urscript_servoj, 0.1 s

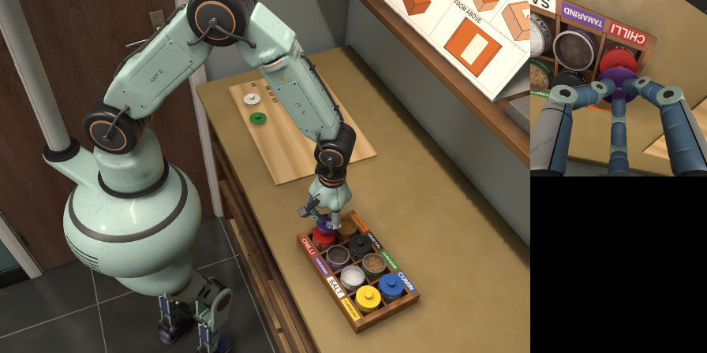R joints 65 35 112 7 31 -124, 189 -421 117, 0 1 -100, 60 80 1, 12, tips 0 -13 145, 11 7 146, -13 8 146. Torso joints 322. Base. Camera -448 -759 1090, 51 42 -75, 60 -80 -4
servoj([1.1390, 0.6179, 1.9587, 0.1217, 0.5473, -2.1665])
rq_move(234)
set_thumb([0.000, -0.013, 0.145])
set_index([0.011, 0.007, 0.146])
set_middle([-0.013, 0.008, 0.146])
set_torso([0.322])
set_base([0.000, 0.000, 0.0000])

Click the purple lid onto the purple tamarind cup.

servoj([1.2204, 0.6688, 1.8608, 0.1098, 0.5924, -2.2307])
rq_move(255)
set_thumb([0.000, 0.003, 0.136])
set_index([-0.011, -0.005, 0.132])
set_middle([0.009, -0.006, 0.131])
set_base([0.000, 0.000, -0.0001])
